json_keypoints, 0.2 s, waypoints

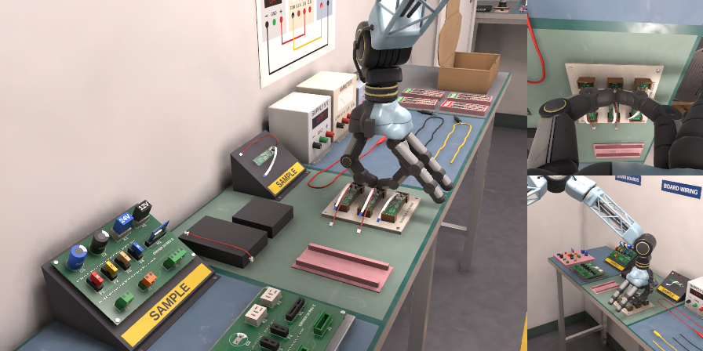R 771 -233 35, -4 6 -100, -100 -1 4, 0, tips 0 -12 159, 30 125 157, 0 9 161, -30 124 157. Camera 477 637 507, 49 -75 -44, -85 -52 -5
{"arm": {"points": [775.5, -240.1, 154.7, 781.1, -233.2, 34.6, 761.1, -233.4, 35.3], "thumb": [0.0, -12.0, 158.6], "index": [30.3, 124.9, 156.7], "middle": [0.0, 8.5, 161.1], "ring": [-30.3, 124.4, 157.1]}}

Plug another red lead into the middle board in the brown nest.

{"arm": {"points": [774.7, -239.3, 151.0, 780.5, -232.5, 30.9, 760.5, -232.7, 31.6], "thumb": [0.0, -10.1, 156.5], "index": [30.3, 119.9, 161.2], "middle": [0.0, 3.6, 157.9], "ring": [-30.3, 119.4, 161.1]}}
